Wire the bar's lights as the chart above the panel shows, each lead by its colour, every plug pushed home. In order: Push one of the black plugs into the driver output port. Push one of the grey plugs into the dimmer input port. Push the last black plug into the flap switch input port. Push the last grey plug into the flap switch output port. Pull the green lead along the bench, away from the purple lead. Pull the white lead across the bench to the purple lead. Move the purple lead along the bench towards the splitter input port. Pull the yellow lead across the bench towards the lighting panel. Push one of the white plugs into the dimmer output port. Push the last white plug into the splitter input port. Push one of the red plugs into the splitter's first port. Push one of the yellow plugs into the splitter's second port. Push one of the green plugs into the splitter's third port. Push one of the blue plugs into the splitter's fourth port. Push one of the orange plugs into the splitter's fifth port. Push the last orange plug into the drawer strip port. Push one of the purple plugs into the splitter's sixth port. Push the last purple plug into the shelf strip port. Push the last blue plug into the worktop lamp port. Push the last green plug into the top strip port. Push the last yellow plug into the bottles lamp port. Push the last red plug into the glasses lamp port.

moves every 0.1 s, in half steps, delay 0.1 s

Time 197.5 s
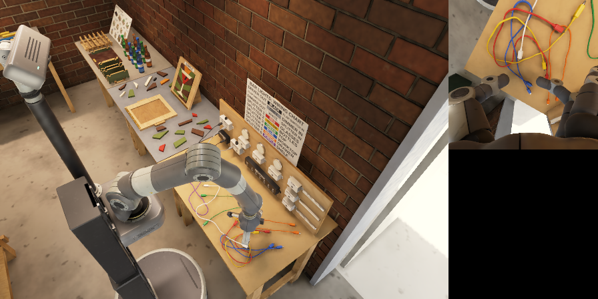C548 R534831406508600499530499595041t500466661i530625657m500531661r470621660e489673389

R490524499498506485500t500504497m500494499
R490524499499506487500m500495500
R489524501499504487500t500502501m500496500
R491522502497504487500t500503501
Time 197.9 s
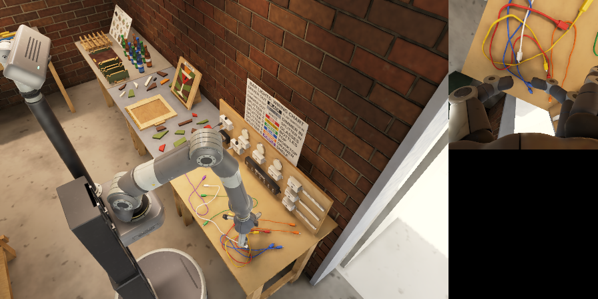C548 R532837406518598498534496594030t500470657i530625657m500524660r470621660e490674406

R491522502497504487500t500504501
R494520500497504487500t500506499i500498502m500495498r500502498
R492520498497506487500t500501500i500499500m500499500r500504496
R492526500496506484500t500503499i500498501m500494498r500502498
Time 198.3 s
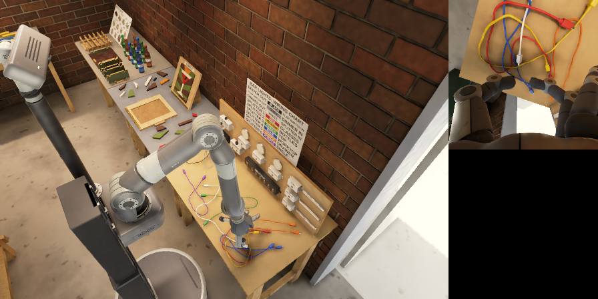C548 R531841406527596496537494593022t500475657i530623658m500520659r470620661e490680428

R487538501495508480500t500501501i500502498m500502501r500503497
R485546502494510476500
R485542500493510478500i500505496m500504501r500503497
R488532497494508482500i500505496r500503497
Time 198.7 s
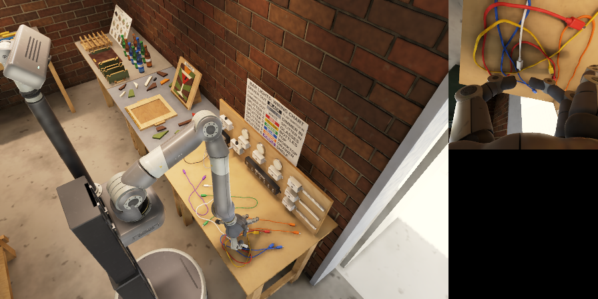C548 R528850406540591490542491590023t500475658i530622659m500522660r470618663e487697452

R493518496497504489500i500503497r500503497
R496508499497500495500i500501499r500503497
Rr500504496
Ri500502498
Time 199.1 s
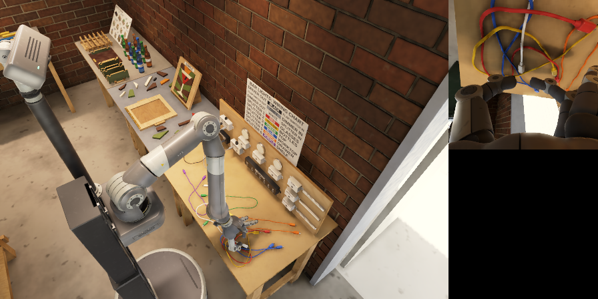C548 R528852406545589488543490590024t500475658i530623659m500523660r470615665e485703458

Rr500506495
hold
R498502499i500503497
R495506503502498507500r500505496
R491510504506498516500r500505496
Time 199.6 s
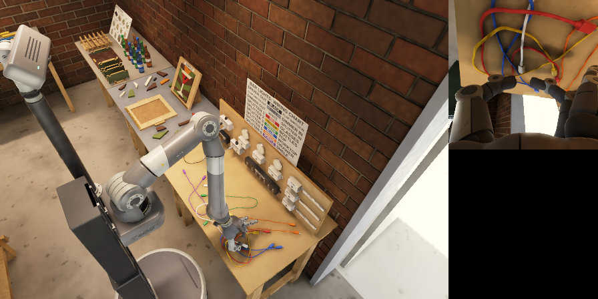C548 R527852406544589488543490590024t500475658i530623659m500523660r470618663e486702456

R491512504507498520500r500505496
R491514504507496522500r500504496
R488518505507496520500
R493522504506498516500
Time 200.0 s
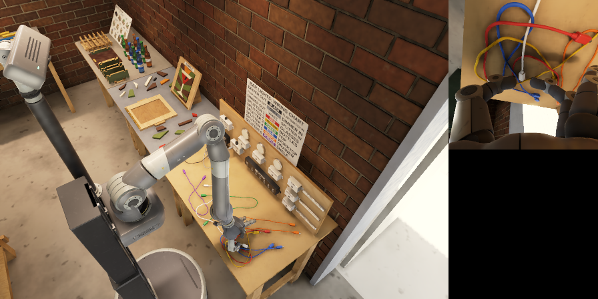C548 R525856407531595493542493590024t500475658i530622659m500523660r470623658e492697443

R496526501505498512500
R500526500
R499516502
R499504502
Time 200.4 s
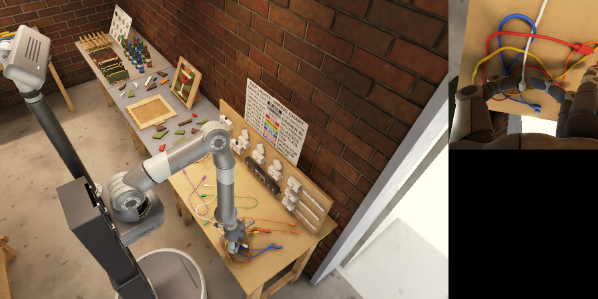C548 R524861407525597496541493591024t500475658i530622659m500523660r470624657e496700438

hold
Rt500505500i500502498m500495500
hold
Rt500505500m500495500
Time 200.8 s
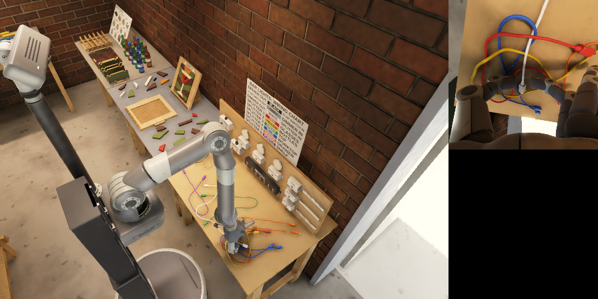C548 R524861407525597496541493591020t500477658i530622659m500520660r470624657e496700438

Rt500504500m500495500
Rm500495500
Rt500503499m500495500
Rt500504499m500495500
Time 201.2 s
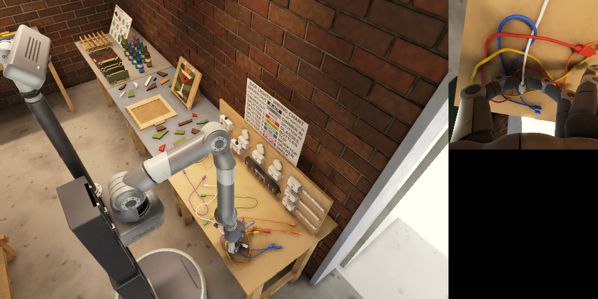C548 R524861407525597496541493591009t500482659i530621660m500514660r470624657e496700438

Rt500504500m500495500
Rt500504500m500495500
Rt500504500m500496500
Rt500504500
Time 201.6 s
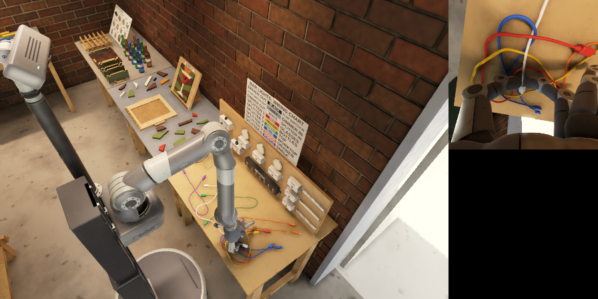C548 R524861407525597496541493591000t500486658i530621660m500509660r470624657e496700438

Rt500505500
Rt500502499i500502498m500496498r500498502
Rt500501498i500499501r500494505
Rt500501498i500498502r500493506
R500492500i500498502m500496498r500492506
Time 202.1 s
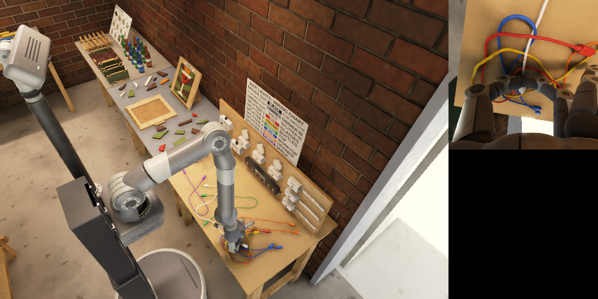C548 R524861407525597496541493591000t500488658i530620661m500508660r470621660e496700438

R500474500i500498502r500492506
R500454500498502499500
R498442501i500499501r500496503
R499434504495504497500
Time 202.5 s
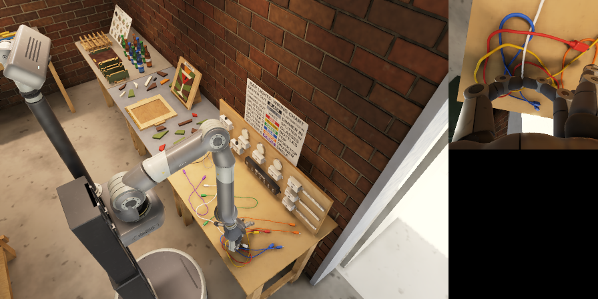C548 R524854407525597496542493590000t500488658i530617663m500507660r470612666e493691437

R498424506491510494500m500497498
R497416512488512491500t500501499i500499501
R496412514485514488500
R496412514481516487500r500499500
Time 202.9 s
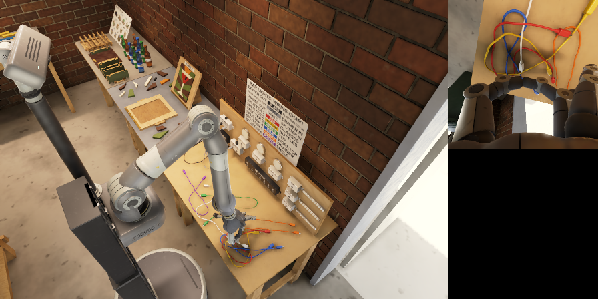C548 R523837409530595487548496588000t500487658i530617664m500507660r470611668e478677446

R498414514480516489500
R498416514480516489500
R499414512480516489500
R498412514480516489500m500498499
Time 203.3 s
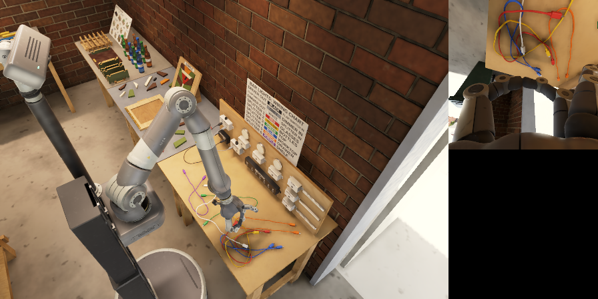C548 R523817411536589471558503582000t500487658i530617664m500507660r470610668e456668459

R500410515478516490500t500501499
R500406515476516490500
R500400516474516489500e400498536
R500398516474516489500
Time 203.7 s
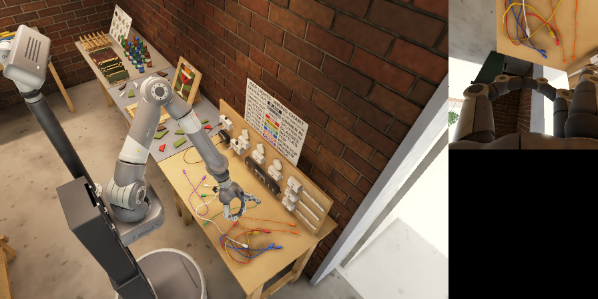C548 R522797414538581455567510573000t500487658i530617664m500507660r470610668e434665466

R502398515473516491500
R502398515471516492500
R502398515471516492500
R500398515473514493500
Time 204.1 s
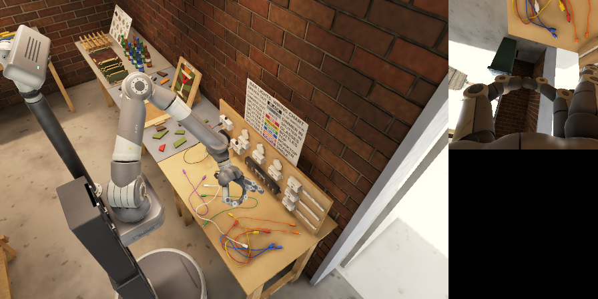C548 R522774417536569437576518563000t500487658i530617664m500507660r470610668e420664469

R500398515472514495500
R503398513472514495500
R504398516472514497500
R502398515472514497500
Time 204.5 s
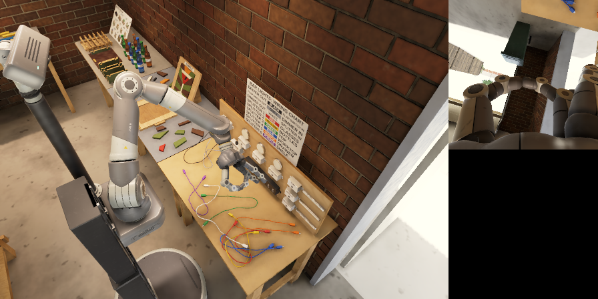C548 R522751419531555422582525551000t500487658i530617664m500507660r470610668e413666471

R501398513471512499500
R501398513471512499500t500501499e495532528
R503398513473512499500e501534529
R502398515473512501500
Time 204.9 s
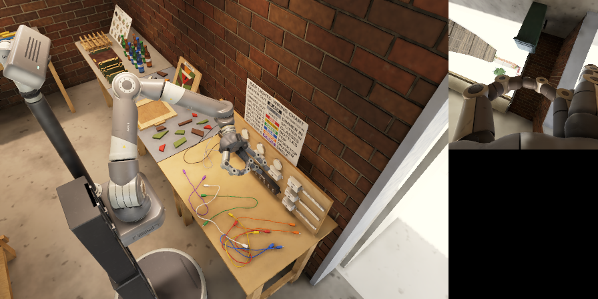C548 R522729422525539411586533538000t500487658i530617664m500507660r470610668e412671475

R503398513473512501500
R501398513472512503500
R501398513474510504500
R503398513474510504500
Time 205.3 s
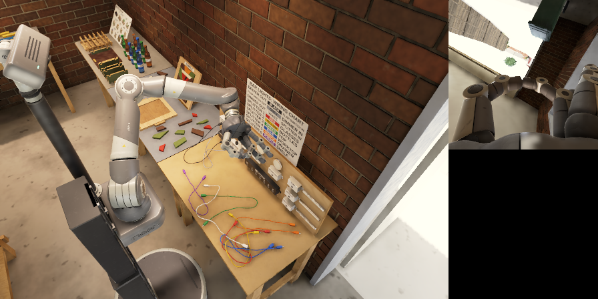C548 R521706425517523404588541525000t500487658i530617664m500507660r470610668e414675478

R501398513474510506500
R501398511476508506500
R501408511478508507500
R500430508482506506500
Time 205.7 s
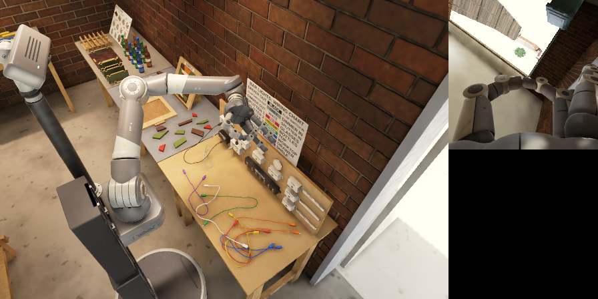C548 R521684427510507401587547513000t500487658i530617664m500507660r470610668e417679481

R502454507487504503500
hold
R500494500
hold
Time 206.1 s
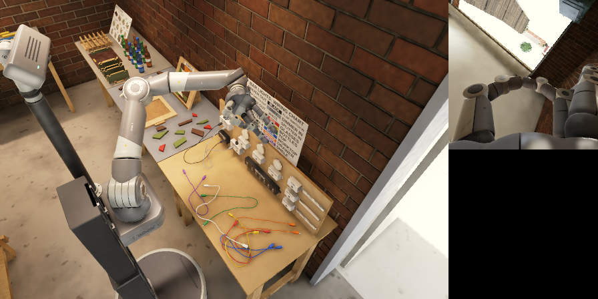C548 R521676428508501400586550507000t500487658i530617664m500507660r470610668e419680482

R500500500
R502512501502500501500t500500499m500499499r500501500
R501534496507498498500t500495500i500503497m500506500r500506496
R500562492512496495500t500489501i500506495m500514500r500510493
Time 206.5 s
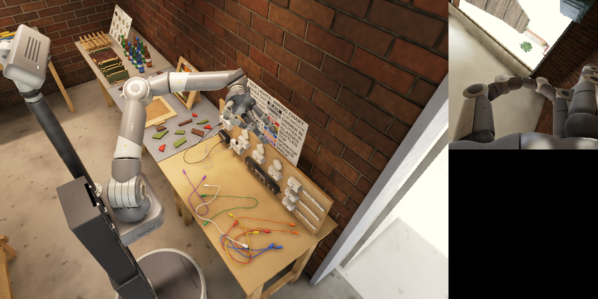C548 R521678428508502400587550508000t500486657i530617664m500507660r470611667e418680482

R501590488518492494500t500488500i500507493m500516500r500512491
R501610488524490494500i500506495m500511500r500509493
R499620487528490495500t500496500
R500622485530490495500i500504496
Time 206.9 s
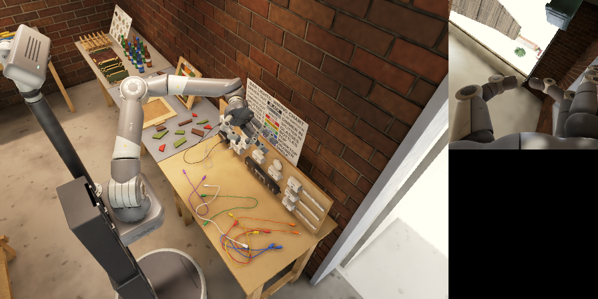C548 R522699426514515402588544519024t500475657i530622659m500523660r470623658e415677479

R500622485530488495500i500502498r500501499e486476482
R500620485530488497500t500501500m500499500
R500620485531488500500i500503497
R500622485532486502500i500503497
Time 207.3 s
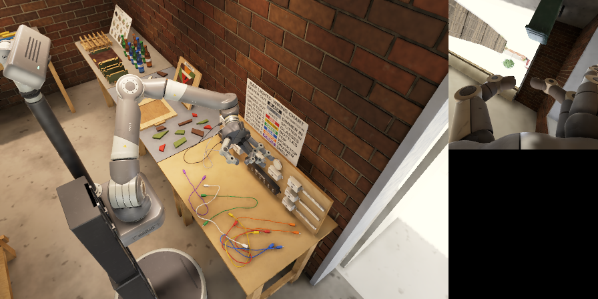C548 R522727423521534409587536534025t500475658i530623659m500523660r470625657e414672476

R500622484532486502500
R500622484532484502500
R500620484532484504500
R500622484531484506500
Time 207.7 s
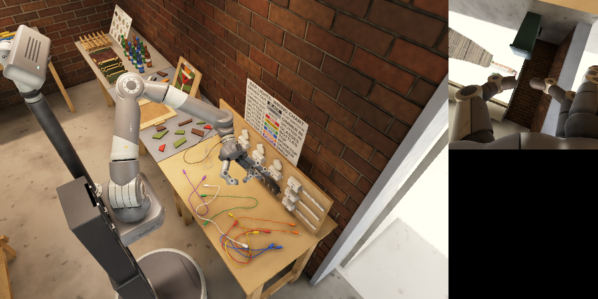C548 R522755419529554421582528550024t500475657i530622659m500522660r470625657e417668472

R503622482531482506500
R503622482533482509500
R502620484532482510500
R502618484532482510500
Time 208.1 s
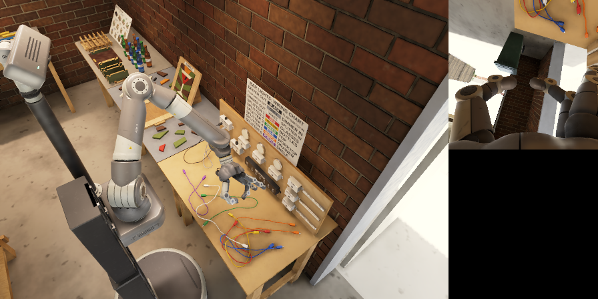C548 R522782416534571438575520564024t500476657i530622659m500522660r470625657e429666469

R502612484530482510500
R502604484528482511500
R502596484524482510500
R504588485522484510500
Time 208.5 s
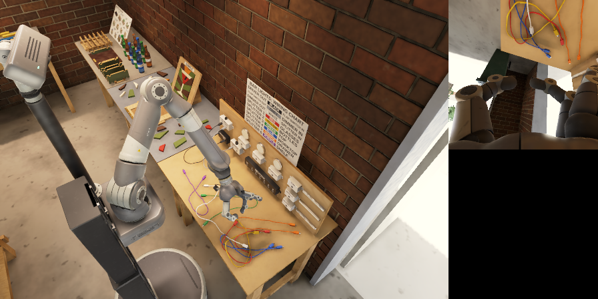C548 R522807413534584457565512575024t500476657i530622659m500522660r470625657e449669464

R504586486522484512500
R506586485522484512500
R506588485521484514500
R504594485521482514500e607544429
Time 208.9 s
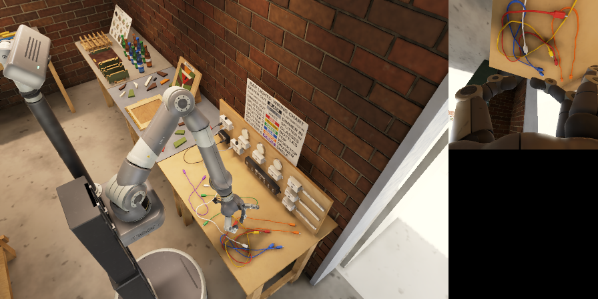C548 R523827411531591474555505583024t500476657i530622659m500522660r470625657e471675453

R506602483523480516500e604564432
R502598484521482516500e596564426
R502574486515486512500e575550427
R503544490511492507500e545528446
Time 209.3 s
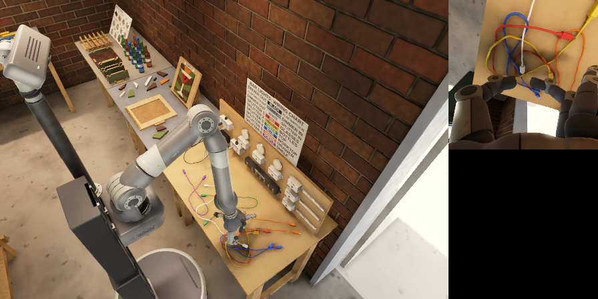C548 R523848408522597490545499590024t500476657i530622659m500522660r470625657e490688440

R502520494505496503500e522512471
Re507504487
hold
hold
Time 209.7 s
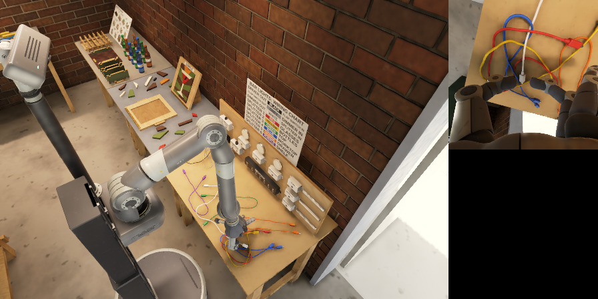C548 R524852407520598494542497591024t500476657i530622659m500522660r470625657e492690436

hold
hold
R501518502
R503536503
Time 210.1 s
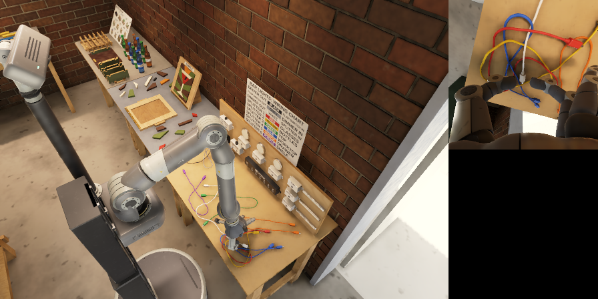C548 R524852407520598494542497591024t500476657i530622659m500522660r470625657e493691437

R503540503
R503536503
R500532500
R500526500
